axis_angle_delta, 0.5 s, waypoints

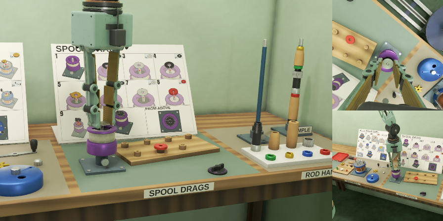R 537 -440 909, 0 0 -100, -48 88 0, 34. Camera -459 -206 1170, 90 -36 -23, -36 -93 4

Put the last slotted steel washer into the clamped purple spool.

position: 0.0 0.0 -0.5; rotation: 0.00 0.00 -1.00 0.5; gripper: 4.7
